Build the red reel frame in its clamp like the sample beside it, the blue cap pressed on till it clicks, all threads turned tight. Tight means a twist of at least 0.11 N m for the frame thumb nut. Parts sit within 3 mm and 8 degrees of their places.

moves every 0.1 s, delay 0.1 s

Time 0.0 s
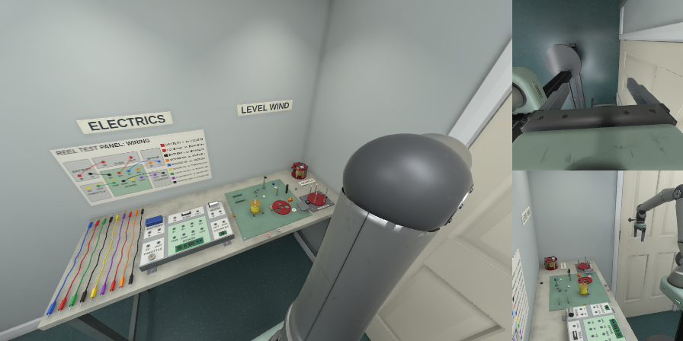C533 R612613336500600500591500542110e543522287 E476534

hold
B500500496
B500500487
B500500474
B500500461
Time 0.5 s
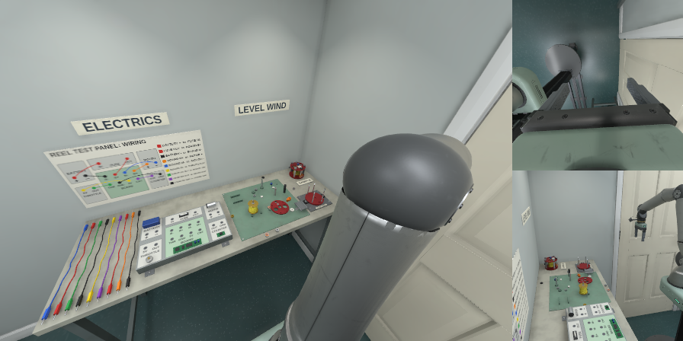C533 R612613336500600500591500542110e543522287 E476534

B500500450
B500500441
B500500434
B500500428
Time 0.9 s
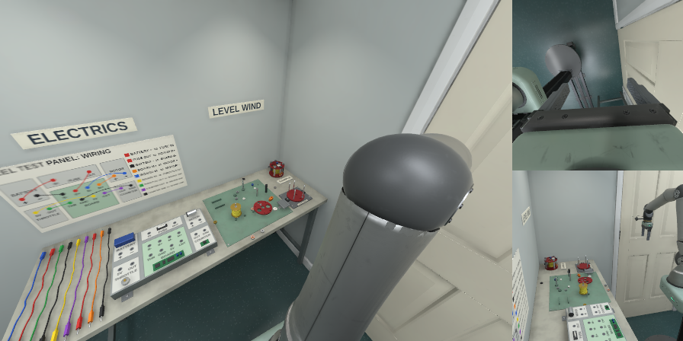C533 R613613336500600500591500542110e542522287 E476534

B500500426
B500500425
B500500428
B500500432
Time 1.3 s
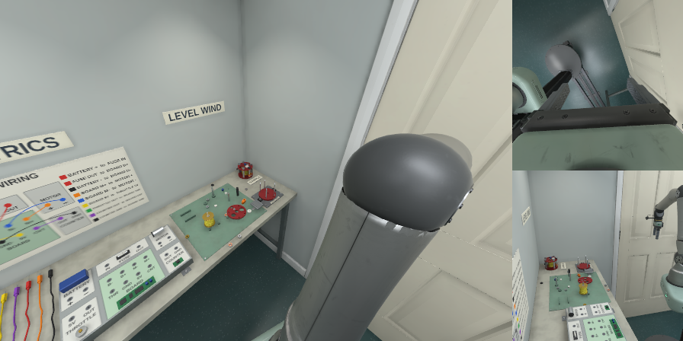C533 R613613336500600500591500542110e543522287 E476534

B500500439
B500500448
B500500459
B500500470
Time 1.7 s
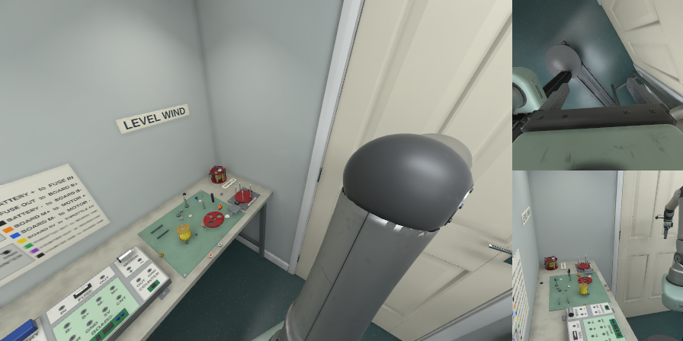C533 R613613336500600500591500542110e543522287 E476534

B500500483
hold
hold
B500500500 E501500
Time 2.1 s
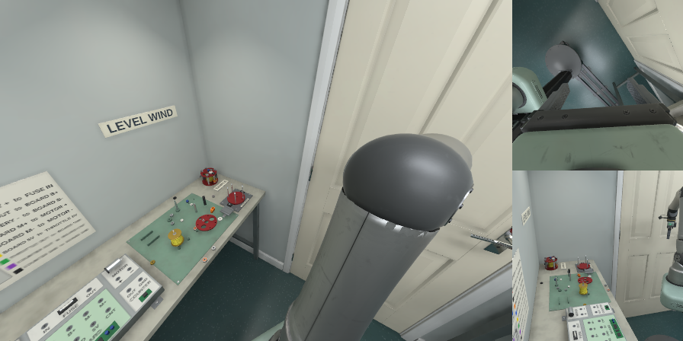C533 R613613336500600500591500542110e543522287 E476534

E514506
E541518
E571531
E589539
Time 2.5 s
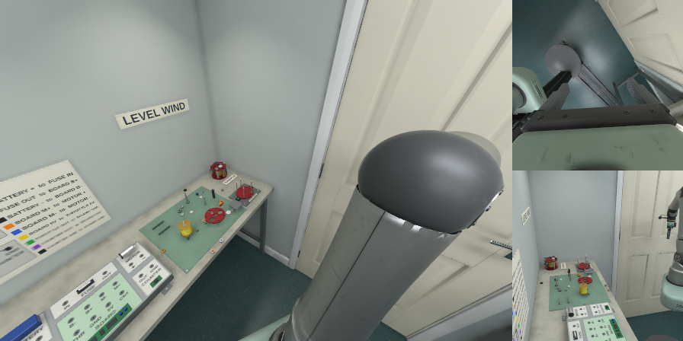C536 R622612325500600500594500533110e549521284 E481536

E586538
E562528
hold
hold
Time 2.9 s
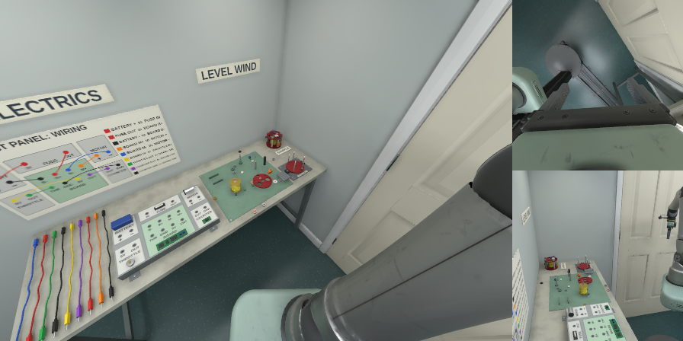C544 R648609284500600500600500500110e564518269 E501545

hold
hold
hold
hold
R498492501
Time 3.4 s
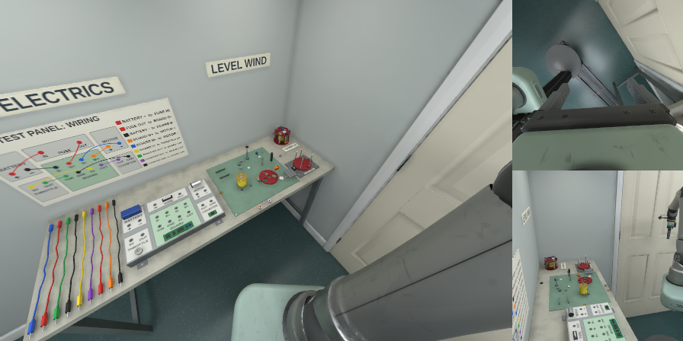C545 R649609280500600500600500497110e565518268 E502545

R494486504500499500500
R480493513501497500500
R466505523501496501460
R458511528501495501460
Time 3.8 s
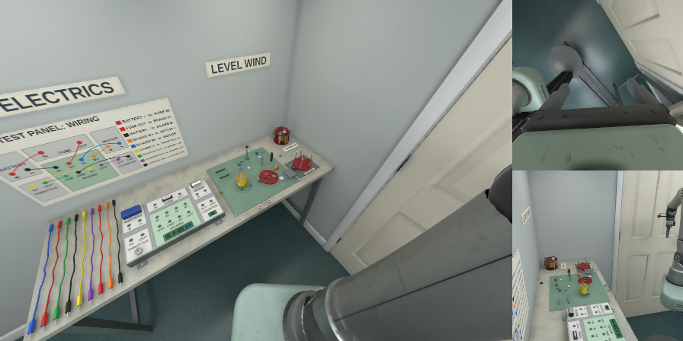C545 R643606284500600501600500500110e561517265 E502545

R456514528501494501460
R455515528501494501460
R456515529502494501462
R456515529502494501500
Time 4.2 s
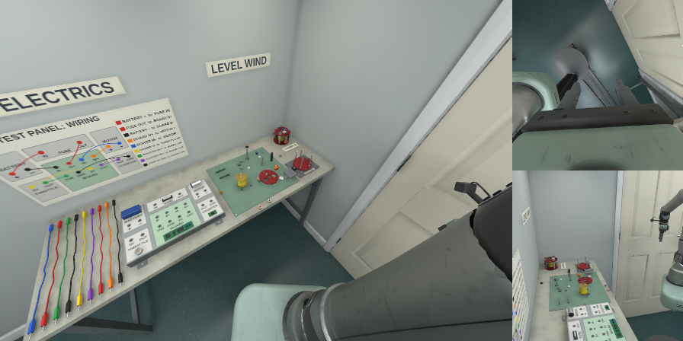C545 R624612296499600502600501509050e552515259 E502545

R456515529501494501500
R457515528501494501500
R457516528502494501500
R456516528502495501500
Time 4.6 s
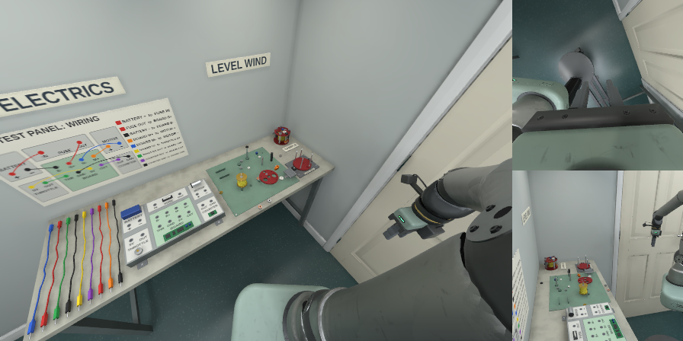C545 R604619309498600504598502518032e546515255 E502545

R456516529502495501500
R457516529502494501500
R457516528501494501500
R457516528501494501500
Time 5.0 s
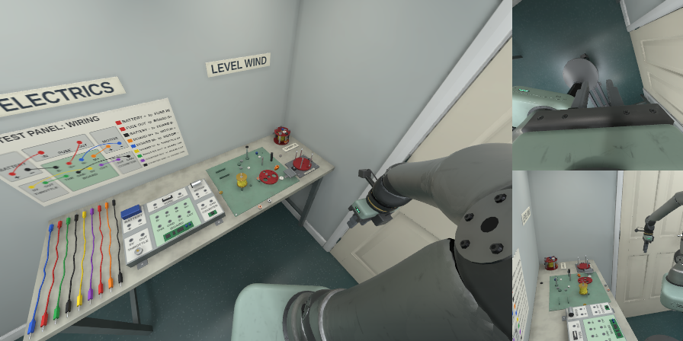C545 R585626321496600506597502526032e545515256 E502545

R456517529502494501500
R456517529502494501500
R457517528502495501500
R457517528502495501500
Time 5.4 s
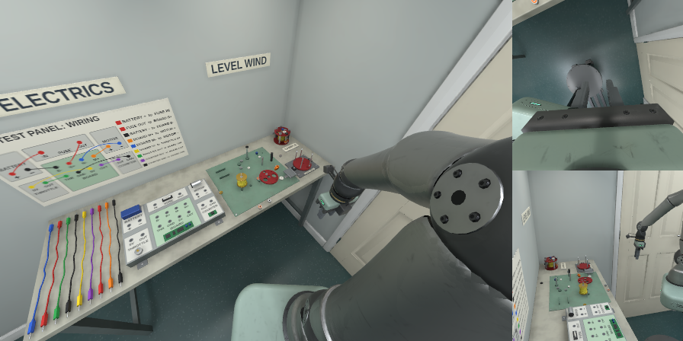C545 R565633334495600507594502535032e547515263 E502545

R457517529502494501500
R457517529502494501500
R457517528502494500500
R457517528502494500500
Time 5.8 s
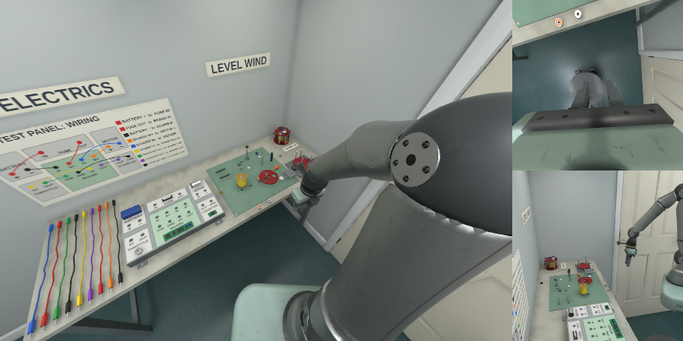C545 R546641346494599509590502543032e548517276 E502545

R457518529502494501500
R458518529502495501500
R458518528502495500500
R458518527502494500500
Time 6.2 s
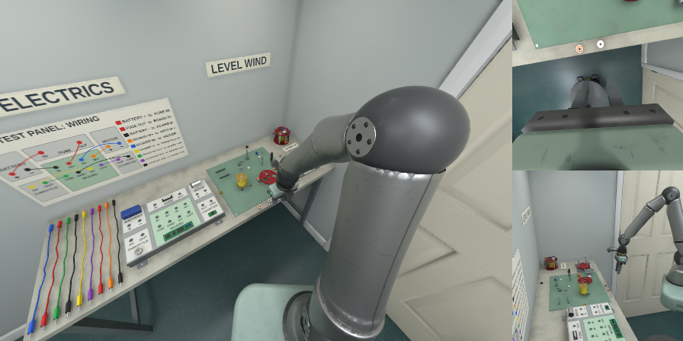C545 R525650360493599511586501551032e543523296 E502545

R460519526502495501500
R467518521502496501500
R476516516501497500500
R487514509501498500500
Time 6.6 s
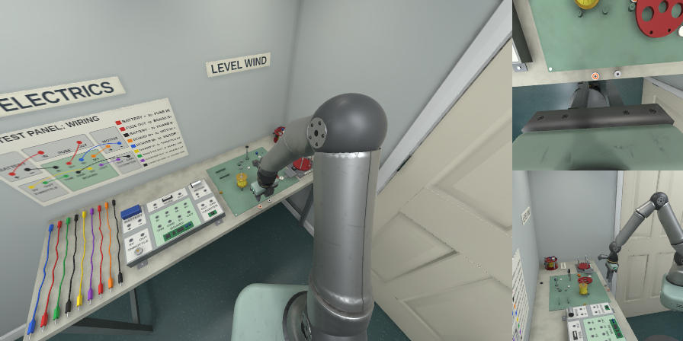C545 R511657368491599512583500556032e538529306 E502545

R496513503
R501507500
hold
hold
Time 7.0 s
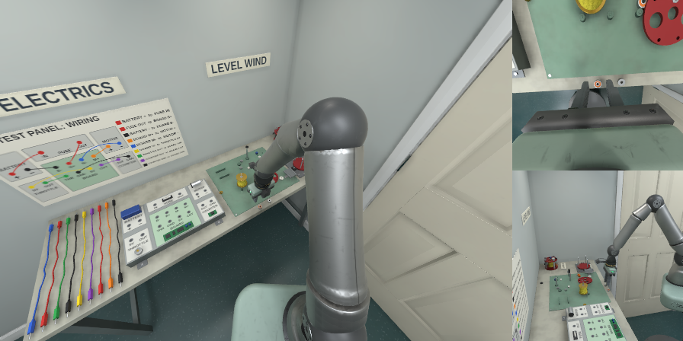C545 R509661370491599513582500557032e536532311 E502545

hold
R501509498
R502519496
R502524495
R502523495
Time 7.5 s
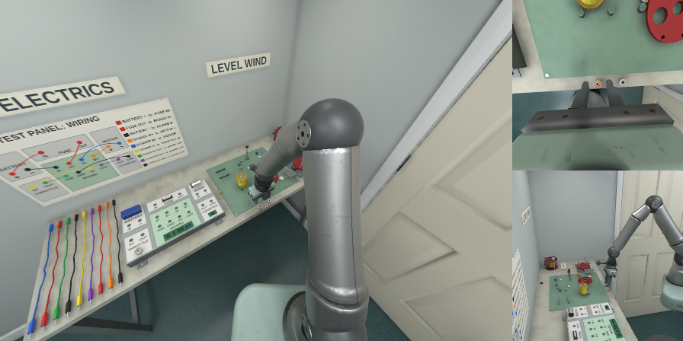C545 R509667369491599513582500557032e535535315 E502545

R501519496
R501513498
R500506500
hold
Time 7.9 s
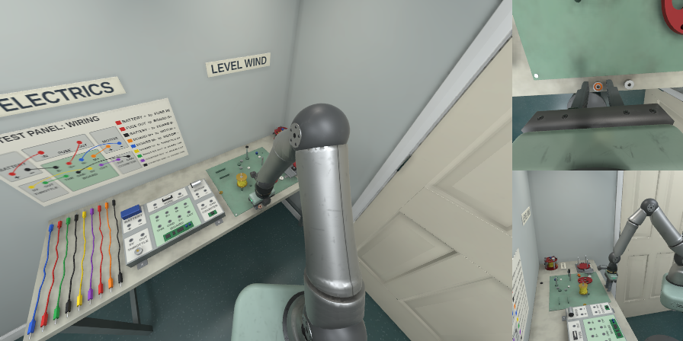C545 R510674367491599513582500557032e534538318 E502545

R500500500
hold
R500500500500500500468
hold
R500500500
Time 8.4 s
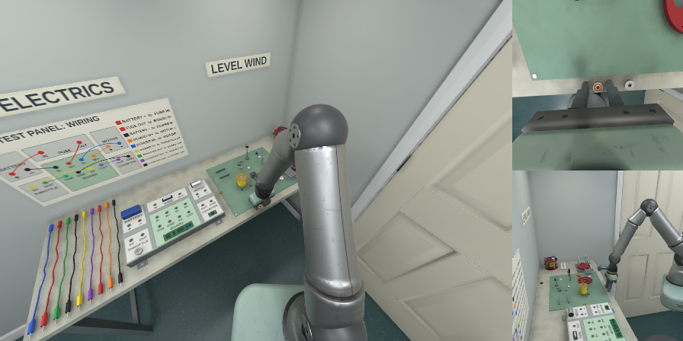C545 R510674368491599513582500557018e533538318 E502545

hold
hold
hold
R500492500
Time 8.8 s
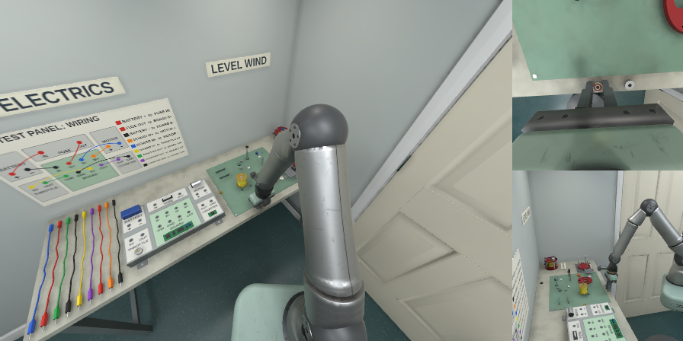C545 R510674367491599513582500557018e533538318 E502545

R502483502
R509477510500503500500
R517476520499506500500
R525479528499508500500
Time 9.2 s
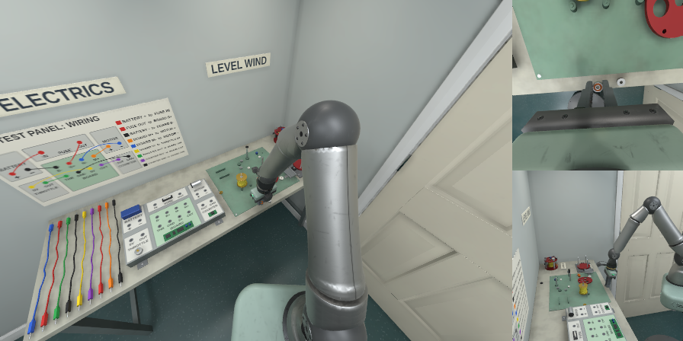C545 R512666371492599513584500555018e536535315 E502545

R530483533500509500500
R532485536500509500500
R532486537500510500500
R533487537500510500500
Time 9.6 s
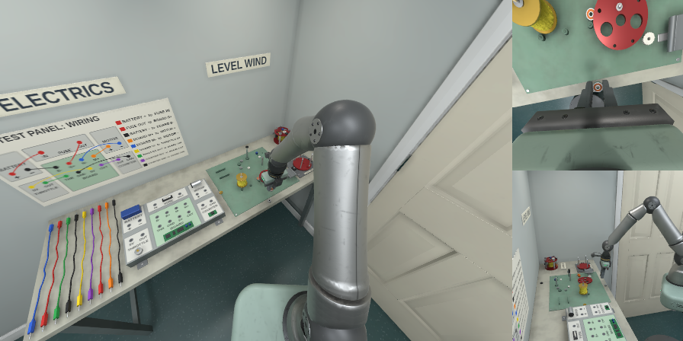C545 R525659385493599513590500543018e542535316 E502545

R533487537500510499500
R533488537500510499500
R532488537500510500500
R532488537500510500500
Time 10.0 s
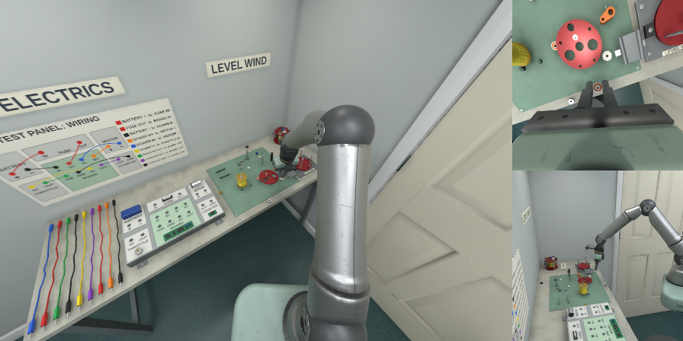C545 R541652404496599513596500527018e548541323 E502545

R533488537501510500500
R533489537501510500500
R533490537501510500500
R533490537501510499500
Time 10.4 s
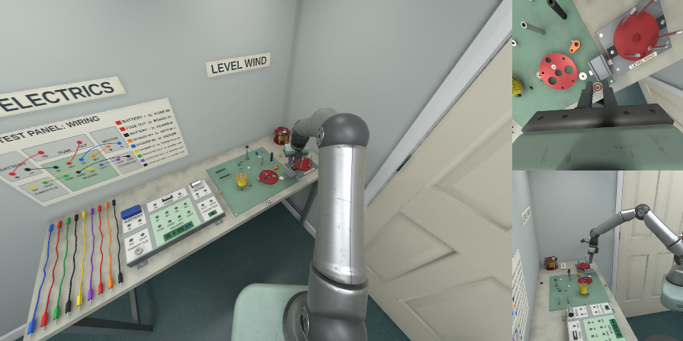C545 R554648419498599514599500513018e551547329 E502545

R532490537501510499500
R532492536500510500500
R530494534500509500500
R524498529501507500500
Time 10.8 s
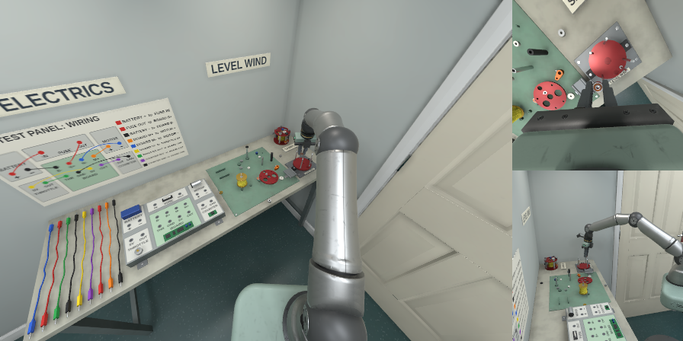C545 R570644436501599514600500496018e557565341 E502545

R518502522502505500500
R511507512501503500500
R503509504
R499506500
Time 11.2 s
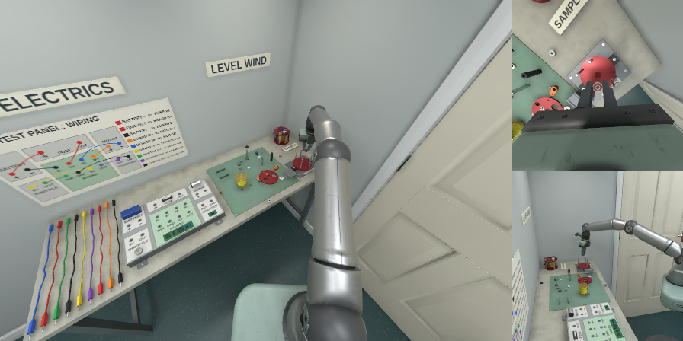C545 R575646442501599515600500491018e559575345 E502545

hold
hold
hold
R500508501
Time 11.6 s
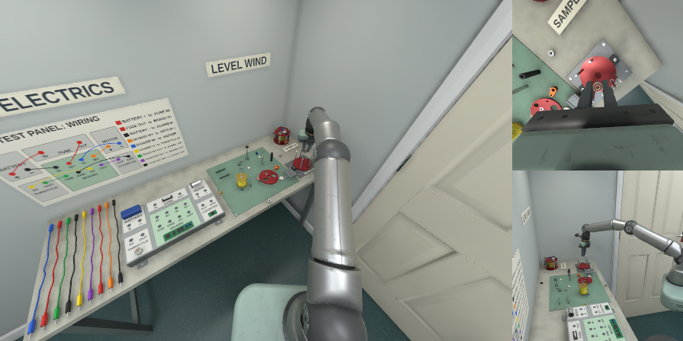C545 R575647442501599515600500491018e559575345 E502545

R500516501
R500520500
R500520500
R500522500
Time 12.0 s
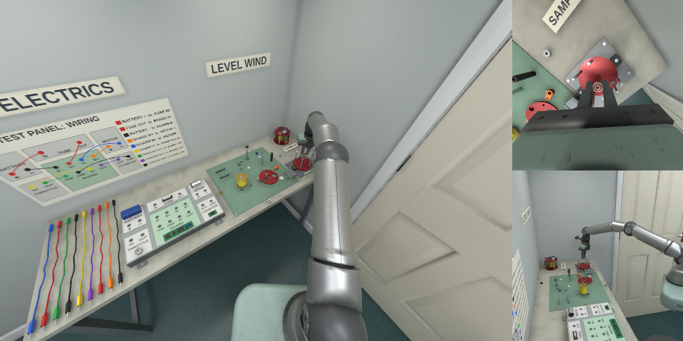C545 R575653442501599515600500492018e559577346 E502545

R500523500
R500522500
R500521500
R500519500
